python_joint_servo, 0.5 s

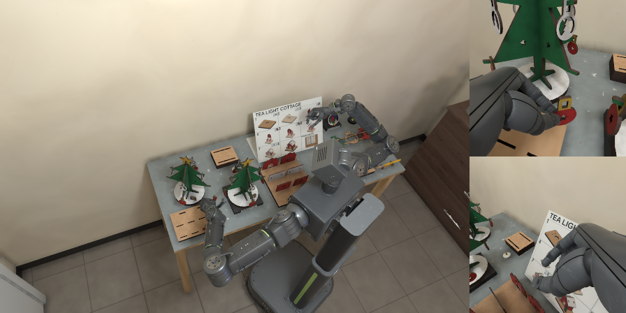R joints -30 71 60 126 111 -73 34, 370 -312 1141, -6 64 -77, 100 9 0, 8, tips 12 25 105, 13 54 106, 5 37 62, -8 34 55, -18 33 50. L joints 43 82 -74 124 24 -25 111, 461 251 898, 19 -63 -75, -95 -32 3, 0, tips 13 -33 104, 14 -45 106, 6 -37 57, -8 -34 51, -18 -34 46. Torso joints 729. Base. Camera -186 810 2436, 41 -43 -80, -68 -73 5
right.servo_j([-0.532, 1.233, 1.041, 2.194, 1.938, -1.273, 0.587])
right.gripper.move(0.008)
right.move_thumb(0.012, 0.025, 0.105)
right.move_index(0.013, 0.054, 0.106)
right.move_middle(0.005, 0.037, 0.062)
right.move_ring(-0.008, 0.034, 0.055)
right.move_little(-0.018, 0.033, 0.050)
left.servo_j([0.754, 1.429, -1.291, 2.156, 0.418, -0.440, 1.931])
left.gripper.move(0.000)
left.move_thumb(0.013, -0.033, 0.104)
left.move_index(0.014, -0.045, 0.106)
left.move_middle(0.006, -0.037, 0.057)
left.move_ring(-0.008, -0.034, 0.051)
left.move_little(-0.018, -0.034, 0.046)
torso.move(0.729)
base.move(0.000, 0.000, 0.000)

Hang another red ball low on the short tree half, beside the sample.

right.servo_j([-0.532, 1.231, 1.042, 2.195, 1.938, -1.274, 0.588])
right.move_index(0.013, 0.055, 0.106)
right.move_middle(0.006, 0.037, 0.062)
left.servo_j([0.723, 1.154, -1.192, 2.182, 0.212, -0.989, 2.260])
left.move_thumb(0.013, -0.038, 0.102)
left.move_index(0.015, -0.039, 0.103)
left.move_ring(-0.008, -0.035, 0.051)
